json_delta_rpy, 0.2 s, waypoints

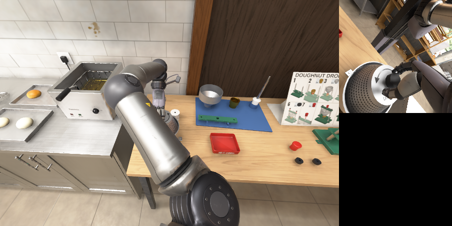R 343 -450 188, 0 -1 -100, -47 88 -1, 44, tips 13 11 105, 20 68 106, 5 67 106, -8 34 55. Base. Head -61 45. Camera 91 -74 647, 35 -62 -71, -87 -49 0

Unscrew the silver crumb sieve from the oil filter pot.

{"arm": {"position": {"x": -0.2, "y": 1.9, "z": 0.1}, "rotation": {"roll": 0.4, "pitch": 0.4, "yaw": -37.0}, "grip": 0.55, "thumb": {"thumb_x": 0.1, "thumb_y": -0.5, "thumb_z": -0.1}, "index": {"index_x": 0.0, "index_y": 0.1, "index_z": 0.0}, "middle": {"middle_x": 0.0, "middle_y": 0.1, "middle_z": 0.0}, "ring": {"ring_x": 0.0, "ring_y": -0.2, "ring_z": -0.6}}, "base": {"forward": -0.2, "left": 0.1, "turn_left": 0.0}}
